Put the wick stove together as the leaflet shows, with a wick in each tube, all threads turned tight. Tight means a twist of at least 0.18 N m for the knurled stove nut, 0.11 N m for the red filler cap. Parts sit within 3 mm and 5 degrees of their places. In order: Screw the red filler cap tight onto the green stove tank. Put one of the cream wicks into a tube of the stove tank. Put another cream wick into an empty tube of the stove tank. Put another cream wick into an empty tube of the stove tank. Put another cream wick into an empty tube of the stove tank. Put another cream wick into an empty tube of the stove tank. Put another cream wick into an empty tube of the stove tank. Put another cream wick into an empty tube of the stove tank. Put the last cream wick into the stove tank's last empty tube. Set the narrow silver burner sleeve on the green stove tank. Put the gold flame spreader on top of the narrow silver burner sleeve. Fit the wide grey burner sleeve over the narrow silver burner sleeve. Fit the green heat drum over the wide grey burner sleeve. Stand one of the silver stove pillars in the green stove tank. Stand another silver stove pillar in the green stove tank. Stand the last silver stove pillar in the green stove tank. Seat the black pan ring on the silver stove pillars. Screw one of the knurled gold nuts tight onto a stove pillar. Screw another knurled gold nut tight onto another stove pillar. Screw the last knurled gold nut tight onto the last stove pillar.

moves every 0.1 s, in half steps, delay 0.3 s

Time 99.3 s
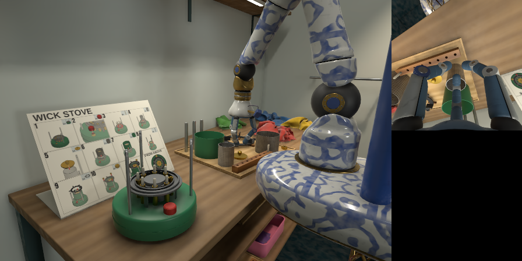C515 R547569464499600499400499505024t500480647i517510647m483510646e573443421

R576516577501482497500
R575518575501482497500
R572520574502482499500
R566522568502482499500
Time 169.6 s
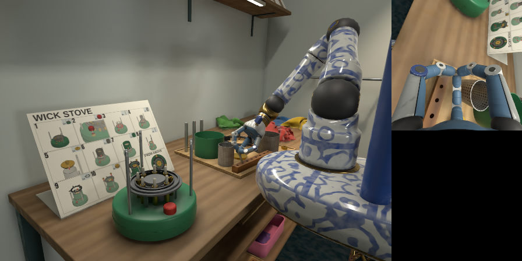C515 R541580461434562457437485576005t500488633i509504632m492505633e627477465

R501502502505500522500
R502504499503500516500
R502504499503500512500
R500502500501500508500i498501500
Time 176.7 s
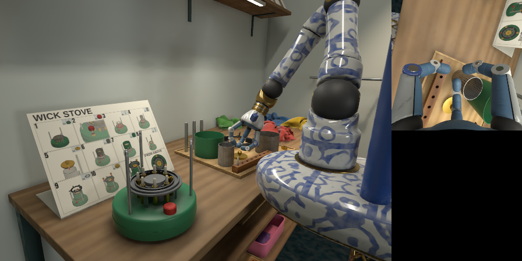C515 R542575461456588483436483575026t500479633i518510633m482511633e605452446

R497500499512506467500
R497504499511508465500
R497508499510508467500
R497508499509506470500
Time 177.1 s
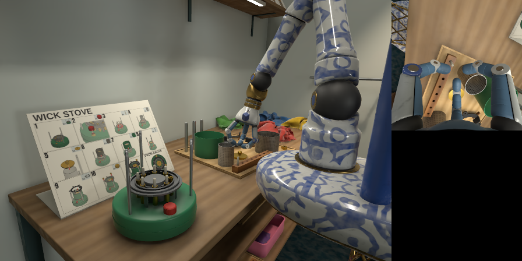C515 R542575461478597492437492577026t500479633i518510633m482511633e588445435

R499506498508504477500
hold
hold
hold
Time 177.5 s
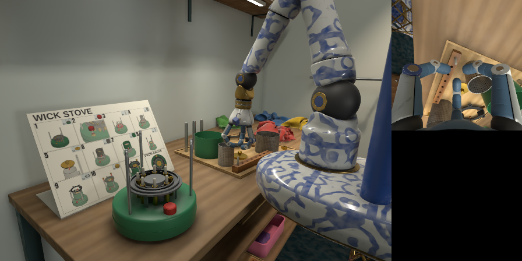C515 R543576461499600500440500580026t500479633i518510633m482511633e577445432

hold
Rt500498502i503502502m498501502
Rt500485511i514508511m487507511
Rt500466516i533519516m468519516
Rt500453513i545526512m455526512
Rt500454503i540523503m460523503
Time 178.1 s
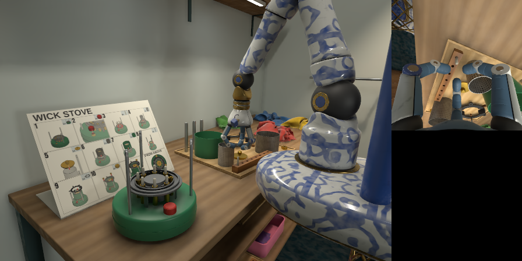C515 R543576461500600500440500580029t500477634i519511634m481511634e576446432

hold
Rm489506497
hold
hold
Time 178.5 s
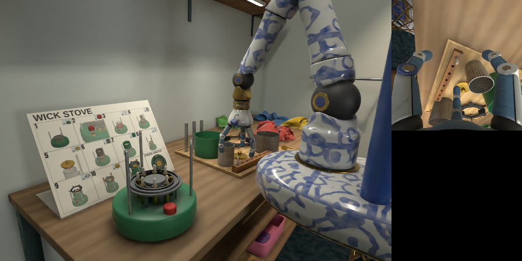C515 R543576461500600500440500580133t500426649i564537648m436537649e576446432

hold
R500498500t500510500i495497500m505497500
R500496500t500513500i490494500m510495500
R500494500t500512500i489494500m510494500
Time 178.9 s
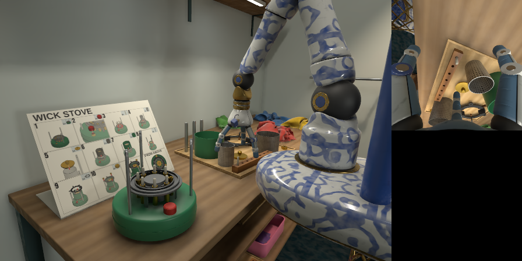C515 R543576461500600500440500580142t500418646i570540646m429541647e576446432

Rt500508500i490494500m509495500
R500496500t500506500i490494500m509495500
R500496500t500505500i490494500m509495500
R500494500t500505500i490494500m509495500
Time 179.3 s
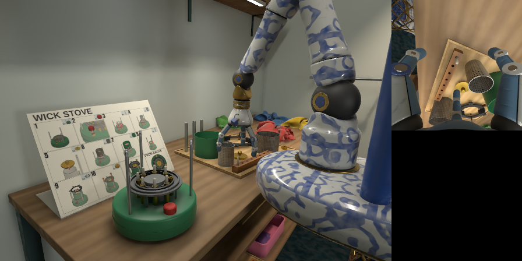C515 R543576461500600500440500580123t500431647i560535647m439535647e577445431

Rt500506500i490494500m509495500
R500496500t500507500i490494500m509494500
R500496500t500508500i490494500m509494500
R500494500t500508500i490494500m510494500
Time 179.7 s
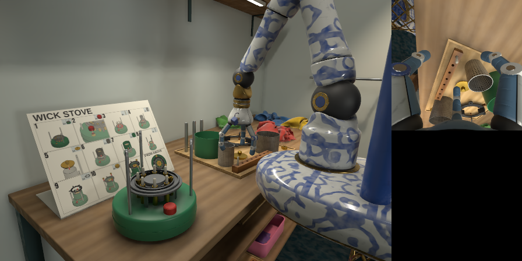C515 R543575461500600500440500580102t500438647i548528647m449529647e577445430

Rt500508500i489494500m510494500
R500500500t500508500i489494500m511494500
R500504500t500510500i489494500m511494500
R500506500t500512500i489494500m511494500
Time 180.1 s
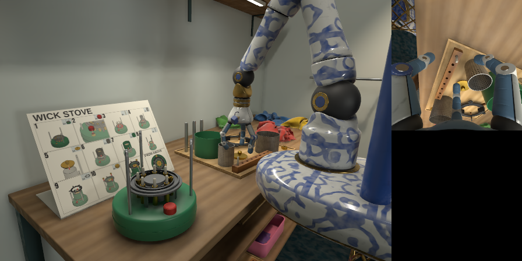C515 R543574461500600500440500580078t500448647i537521647m460523647e577444430

R500506500t500512500i489494500m512494500
R500504500t500513500i495497500m512494500
R500504500t500513500i495497500m506497500
R500506500t500513500m505497500
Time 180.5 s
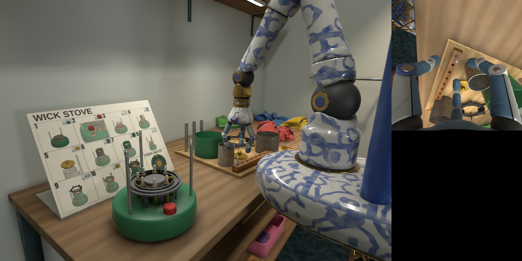C515 R543575461500600500440500580051t500460647i524514647m472516647e577445431

R501506502t500502499i496498499m504497498
R501506502t500504498i492495497m508495497
R500506500t500504500i499500500m501499500
R500506500t500505499i497498499m503498499
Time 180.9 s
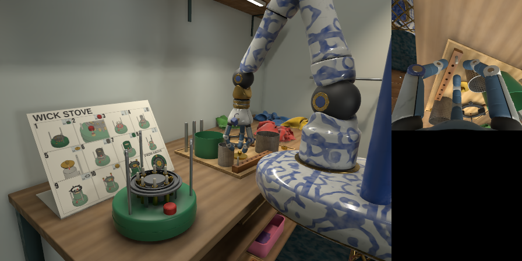C515 R543576461500600500440500580029t500476647i518511647m481511647e576445432

R500504500t500505499i496498498m504498498
R500504500t500501501i502501501m498501501
R500504500t500500501
R498504501
